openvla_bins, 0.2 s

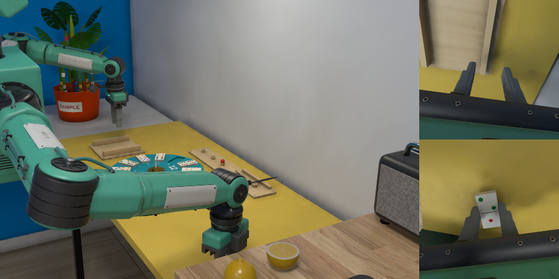R 35 297 1193, 0 94 33, 61 -27 75, 29. L -348 -66 2034, -1 94 33, -46 -30 84, 42. Base. Camera 1461, 0 -94 -33

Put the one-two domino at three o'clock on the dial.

122 107 137 128 133 130 37 128 128 128 128 128 128 97 128 128 128
